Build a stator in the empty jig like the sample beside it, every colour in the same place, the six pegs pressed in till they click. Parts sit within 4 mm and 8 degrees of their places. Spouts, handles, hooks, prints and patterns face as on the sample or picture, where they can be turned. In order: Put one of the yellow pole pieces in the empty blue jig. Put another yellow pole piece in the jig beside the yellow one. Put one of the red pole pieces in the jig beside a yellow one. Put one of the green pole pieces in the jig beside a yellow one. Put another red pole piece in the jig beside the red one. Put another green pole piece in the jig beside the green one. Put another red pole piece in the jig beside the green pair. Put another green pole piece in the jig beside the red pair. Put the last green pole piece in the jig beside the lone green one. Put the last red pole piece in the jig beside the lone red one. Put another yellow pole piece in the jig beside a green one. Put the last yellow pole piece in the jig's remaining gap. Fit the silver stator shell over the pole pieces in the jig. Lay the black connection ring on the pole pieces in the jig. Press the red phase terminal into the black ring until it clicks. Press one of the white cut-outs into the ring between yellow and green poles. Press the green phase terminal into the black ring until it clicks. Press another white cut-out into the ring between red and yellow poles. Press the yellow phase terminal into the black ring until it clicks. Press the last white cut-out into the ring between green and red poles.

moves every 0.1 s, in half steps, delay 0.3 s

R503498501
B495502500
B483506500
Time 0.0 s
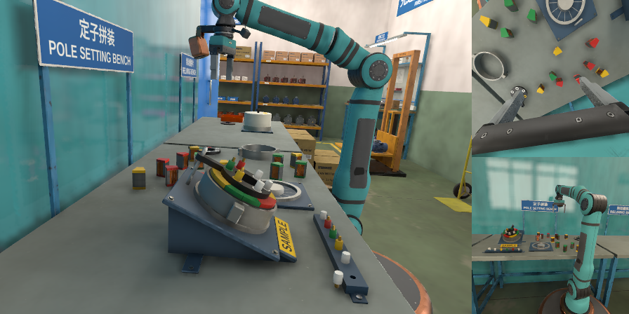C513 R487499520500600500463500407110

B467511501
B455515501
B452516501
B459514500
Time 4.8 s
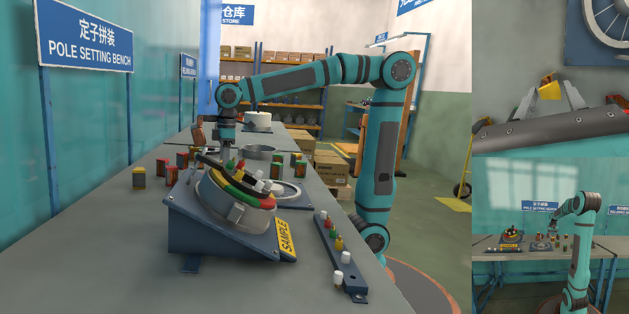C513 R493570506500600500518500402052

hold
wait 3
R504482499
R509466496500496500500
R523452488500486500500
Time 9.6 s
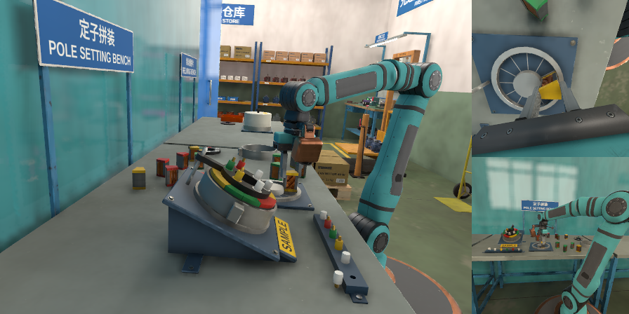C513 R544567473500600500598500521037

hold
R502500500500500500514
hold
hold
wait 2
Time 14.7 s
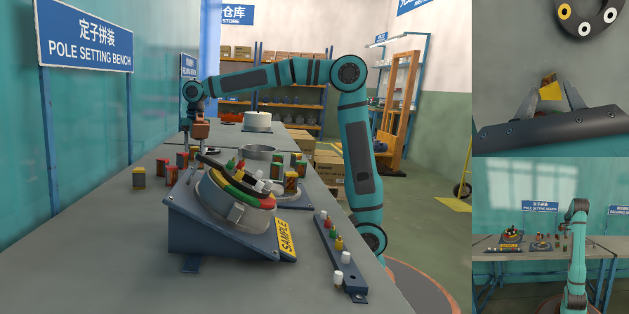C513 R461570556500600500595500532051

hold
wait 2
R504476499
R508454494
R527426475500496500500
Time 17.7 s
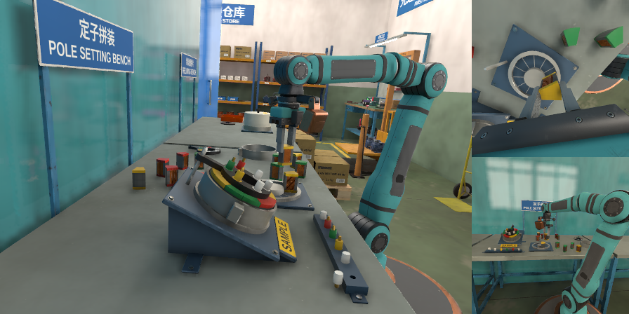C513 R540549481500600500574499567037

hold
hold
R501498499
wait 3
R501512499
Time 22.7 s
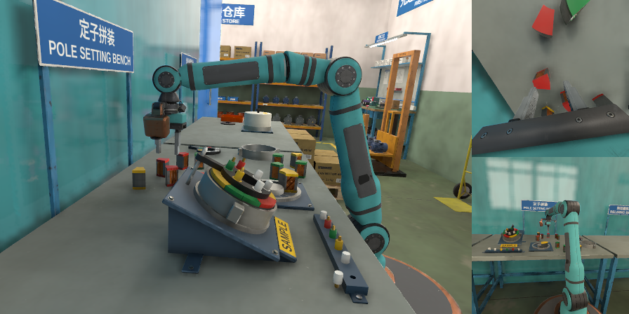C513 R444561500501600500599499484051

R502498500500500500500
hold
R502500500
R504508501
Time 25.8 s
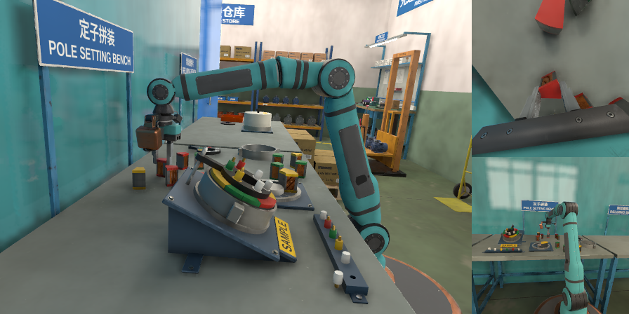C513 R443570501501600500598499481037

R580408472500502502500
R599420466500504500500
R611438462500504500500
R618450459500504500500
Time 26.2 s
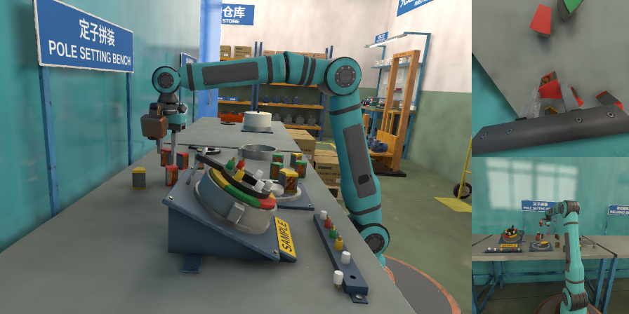C513 R450557498500600500598500480037

R620458458500504500500
R622464457500504500500
R622468458500504498500
R624472459500504498500
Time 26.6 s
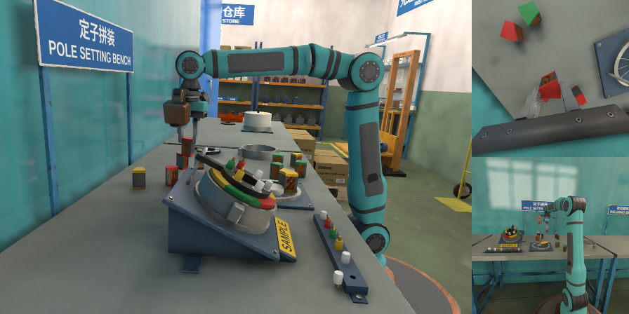C513 R470548491499600501598501478037

R626476458498504499500
R625480457498504500500
R625482456500504500500
R625484455500504500500
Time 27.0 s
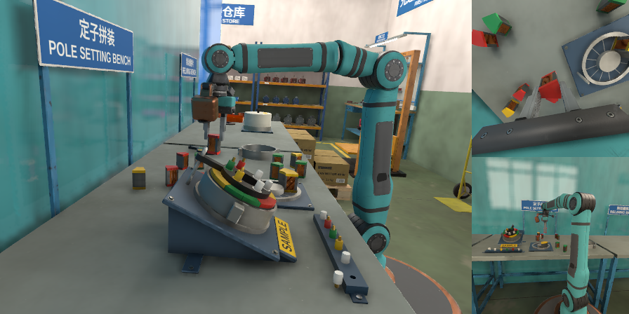C513 R491543484500600501597500476037

R625486457500504500500
R625490458
R625496457500504500500
R623504457499504498500
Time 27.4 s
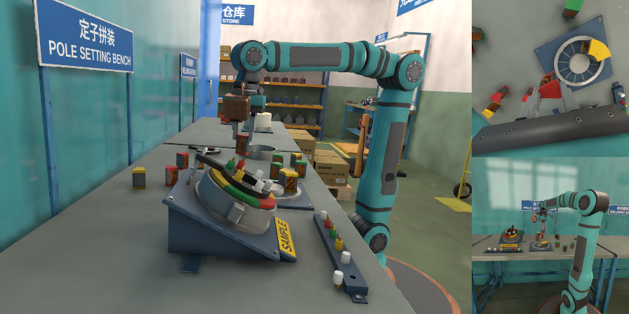C513 R512541476499600501596501473037

R617516458499504498500
R604528465498504499500
R574536476
R543534485
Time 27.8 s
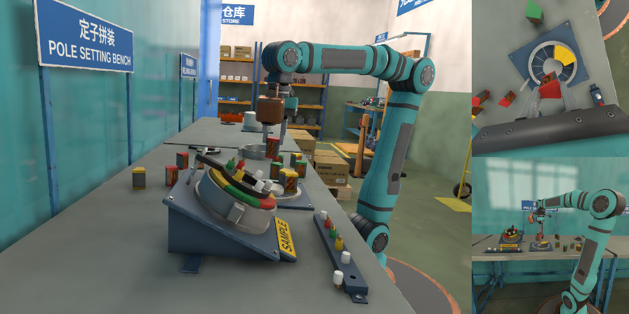C513 R534542468500600501596501471037

R518524492
hold
hold
hold
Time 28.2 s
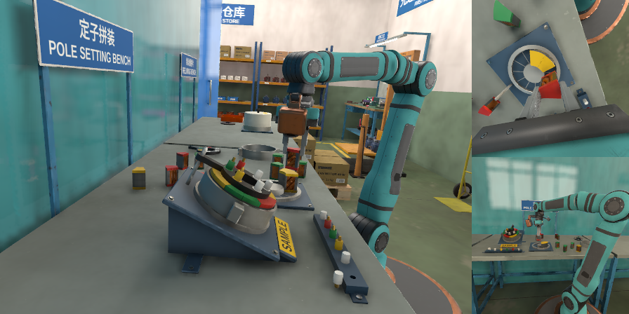C513 R543549465500600500595500470037

hold
R503510501
R501528502
R501548504500502500500
R499558504
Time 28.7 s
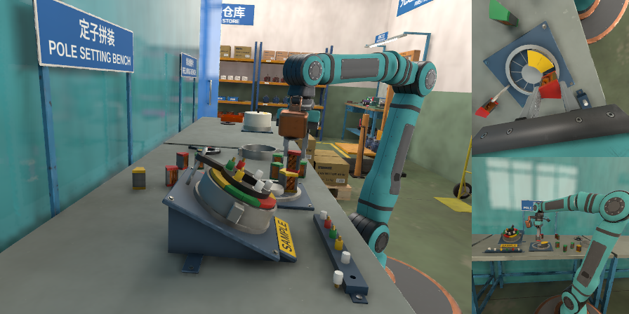C513 R543550465500600500595500470037

R502554506
R501544504
R503532501
R503526501
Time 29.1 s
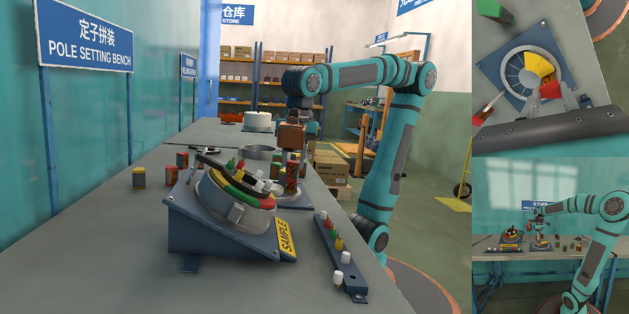C513 R543559465500600500595500469037

R503522501
R503518503
R505510503
hold
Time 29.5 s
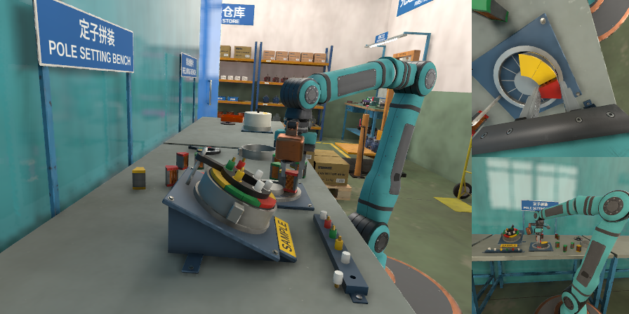C513 R543565466500600500595500469037

hold
hold
R503498501500500500514
hold
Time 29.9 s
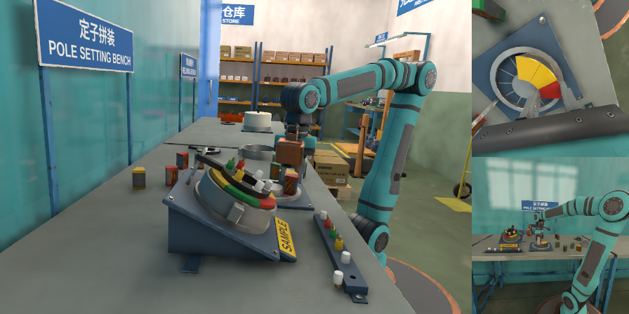C513 R544567466500600500595500469037

hold
hold
hold
hold
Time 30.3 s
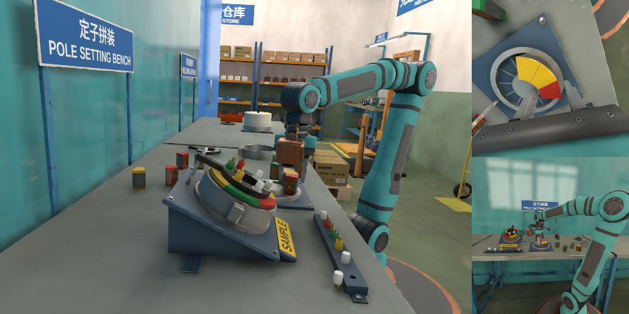C513 R544567466500600500595500469051

hold
hold
R501500497
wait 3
R503476501
R503456503
R508440518501502502500
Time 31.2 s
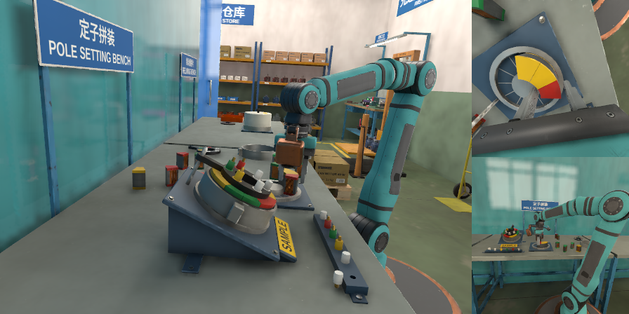C513 R544567466500600500595500469051

R516444541
R527456575500506500500
R537472606500508500500
R543486625500510500500
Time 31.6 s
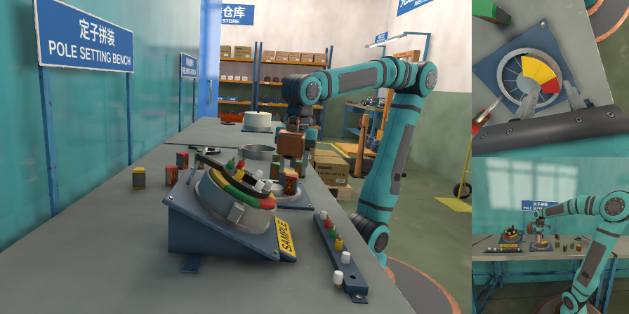C513 R544559469499600500595500468051

R545498632500512500500
R545506633502512499500
R546512632503512501500
R544514627503510501500
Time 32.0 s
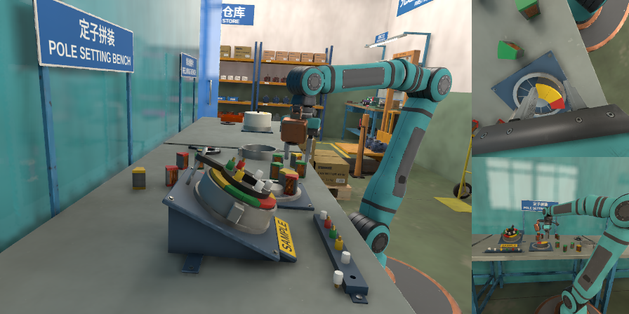C513 R550556485500600499593500464051

R541516619503510501500
R532518593504508498500
R523520567504506498500
R511516537
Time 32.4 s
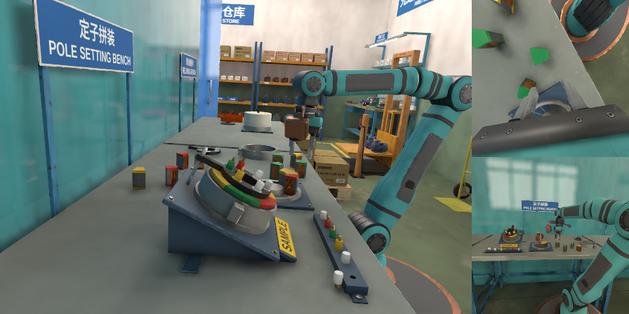C513 R559558511499600499590500457051

hold
hold
hold
hold
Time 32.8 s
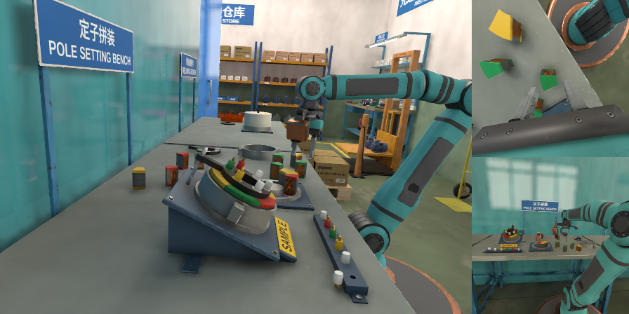C513 R561561519500600500589500455051

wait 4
R499512498
R499526498
R500536500
R500538500
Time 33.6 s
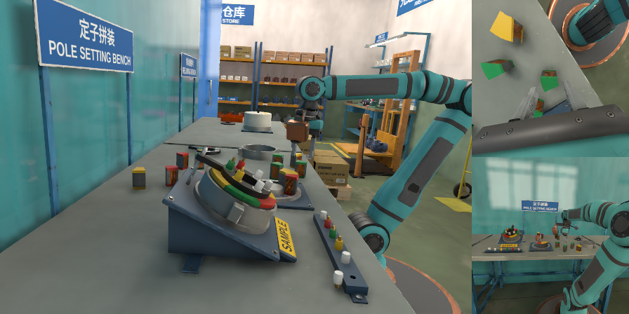C513 R561561519500600500589500455051

R500532500
R500524500
R500512500
hold
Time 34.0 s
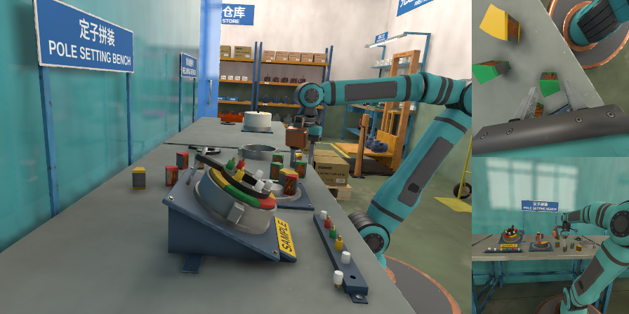C513 R561568519500600500589500455051

hold
hold
R502498499498500501475
hold
hold
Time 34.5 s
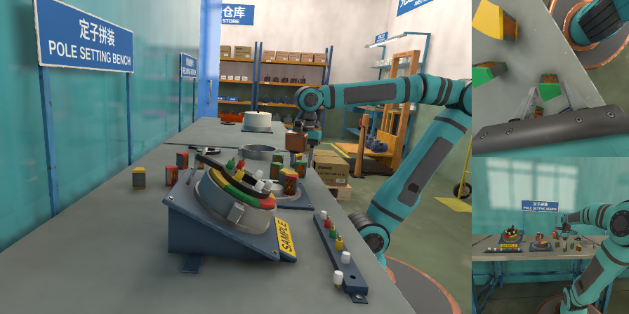C513 R561570520500600500589500455051

hold
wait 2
R499482498500502500500
R498466496500504500500
R495450494500516500500
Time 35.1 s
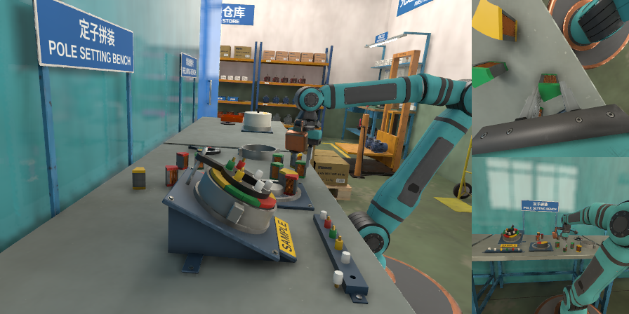C513 R561570519500600500589500455037

R492442488500526500500
R487442480502538499500
R482446474500542500500
R476456468500544500500
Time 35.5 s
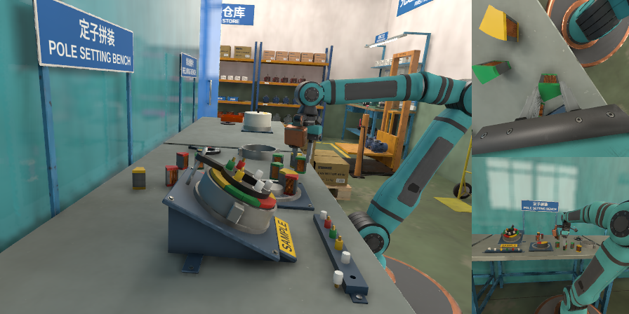C513 R561563519500600500585500448037

R471462464500546500500
R469468460500546500500
R469472457500546500500
R469478456500544500500
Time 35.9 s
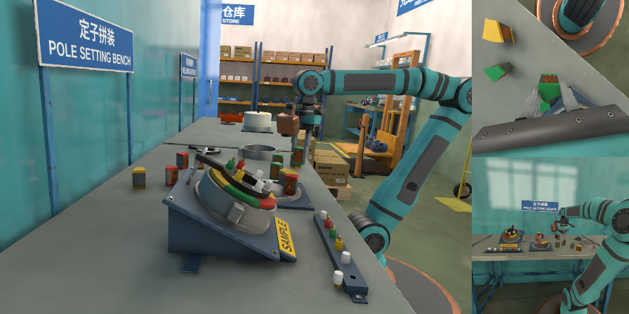C513 R557556514500600500571500430037

R468482455500544500500
R467484454500544500500
R468486454500546500500
R466488453500546500500
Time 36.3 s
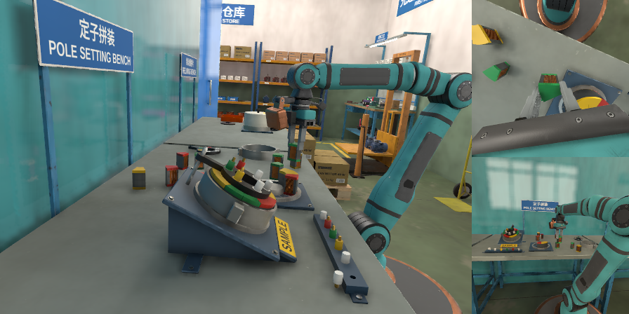C513 R551551506500600500546500411037

R465488454500546500500
R467490454500546500500
R466490454500546500500
R468490454500544500500
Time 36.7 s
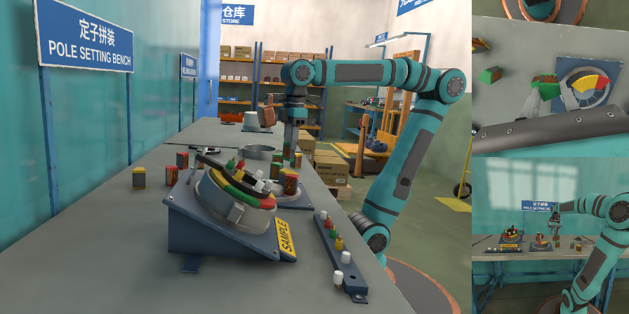C513 R545550499500600500523500403037

R467492454500544500500
R469494454500542500500
R473498460500540500500
R479500469500532500500
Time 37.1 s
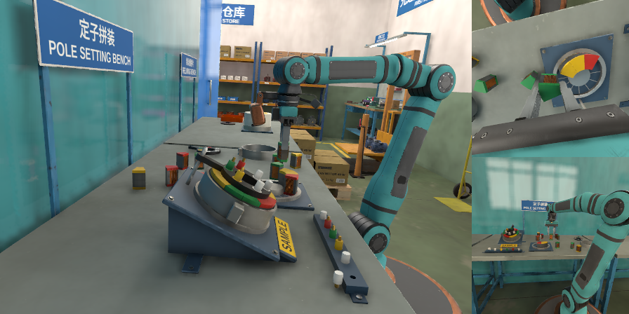C513 R538548490501600501492501400037

R486502481498522502500
R494502491499512502500
hold
hold
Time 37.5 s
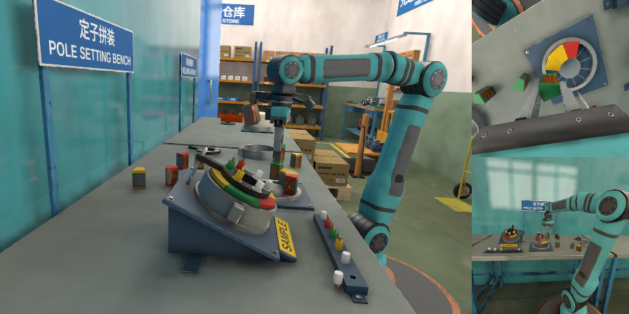C513 R534549484501600500472501404037

hold
R502496499
R502500499
R504518499
R504538499
R506558498
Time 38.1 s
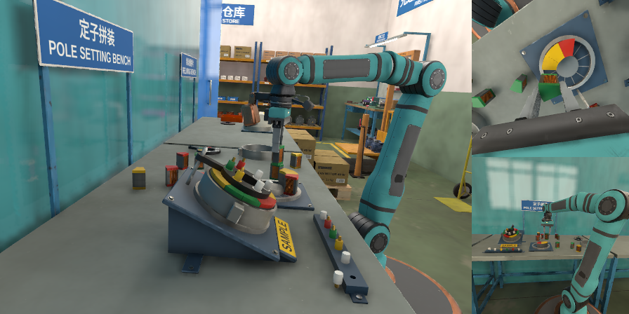C513 R533550484500600500469500405037

R506566498503502501500
R504558499
R504544499
R504530501
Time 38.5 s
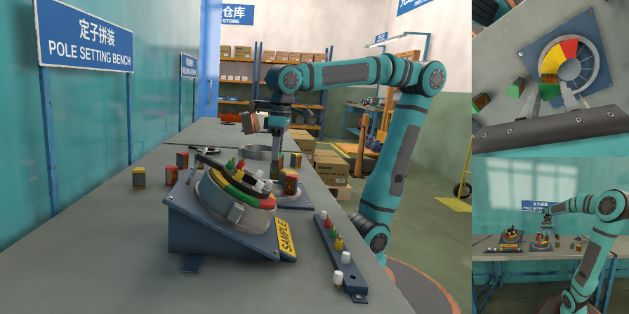C513 R534559483500600500469500405037

R504524501
R504514501
hold
hold
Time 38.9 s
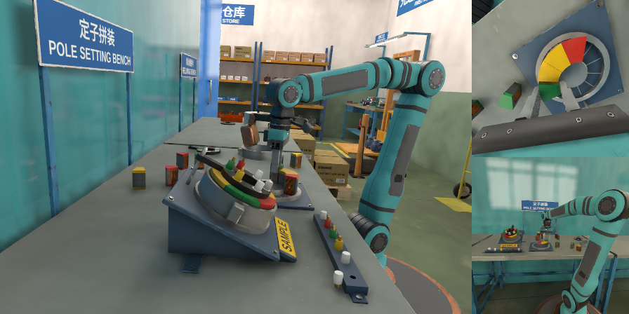C513 R534566483499600501469501405037

hold
hold
hold
R503496501
hold
hold
R502498499500500500514
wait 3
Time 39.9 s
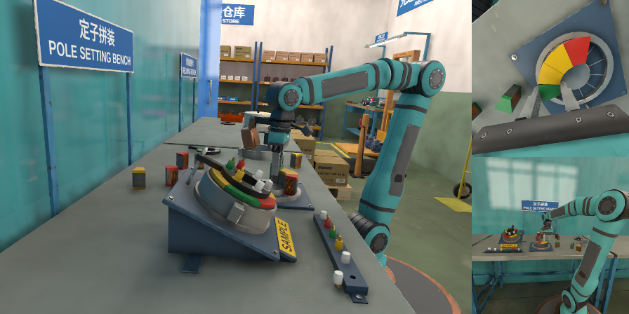C513 R534567483499600501469501405037

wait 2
R503480501
R501462502
R486450509
R465456520500502500500
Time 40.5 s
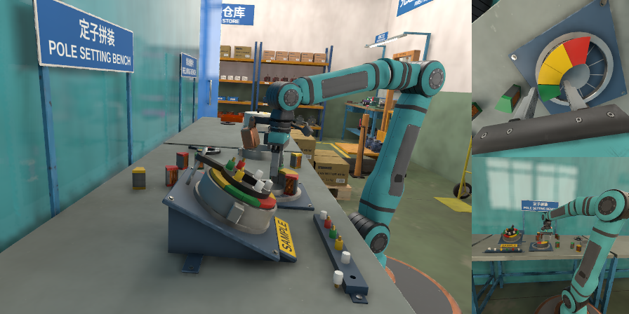C513 R534567483499600501469501405051

R432468537500506500500
R406478552500512500500
R390486561500516500500
R383492566500518500500
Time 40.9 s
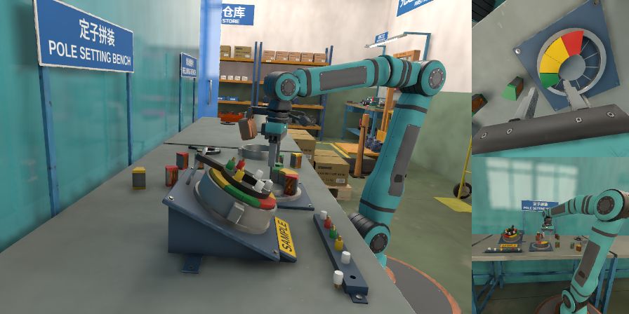C513 R529559487499600501468501405051

R382496566500518500500
R382498566501518502500
R382500565501518502500
R383500566501518502500
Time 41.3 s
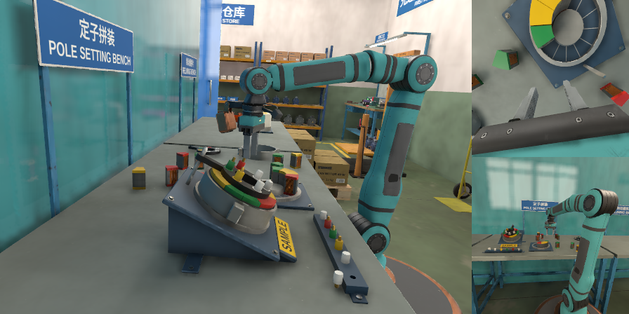C513 R509558497500600500458500409051

R382502567500518500500
R381502567500518500500
R383504565500518500500
R385504566501518502500
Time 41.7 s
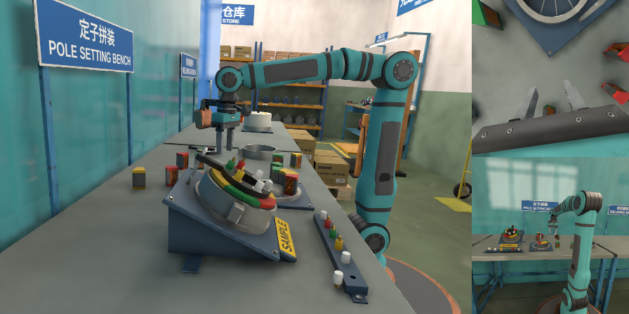C513 R491558507500600500450500414051

R388506564501516502500
R396508560501516502500
R418510547501512502500
R445510534501510502500
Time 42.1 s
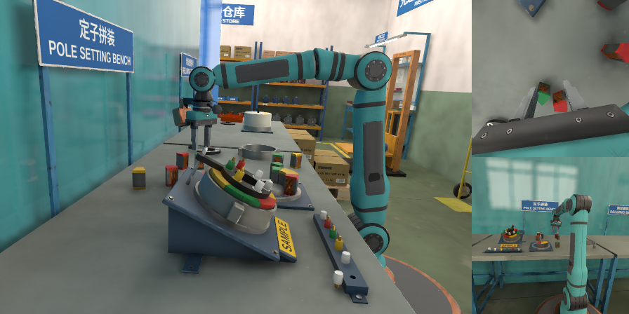C513 R470559519500600500441500420051

R474506516
hold
hold
hold
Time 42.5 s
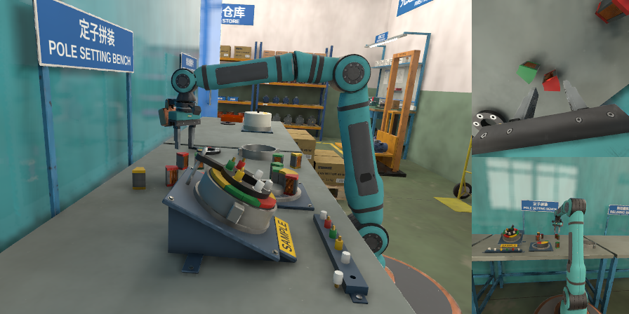C513 R455561527500600500435500424051

R501510502
R501524502
R501534502
R501536502
